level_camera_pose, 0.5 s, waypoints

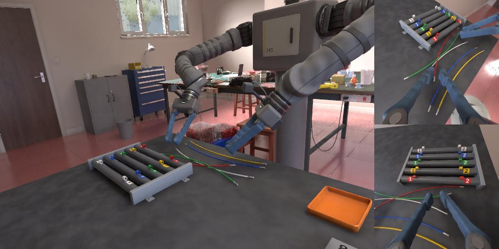R -76 282 785, -40 71 -57, -82 0 57, 20. L 108 269 645, -70 71 13, 19 0 98, 13. Camera 339, -3 28 96, 100 9 0
R481571446460571443418500557020 L527567411430571513519500598013

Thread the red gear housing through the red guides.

R477578441459571442418500557020 L521580412430571512517500599013
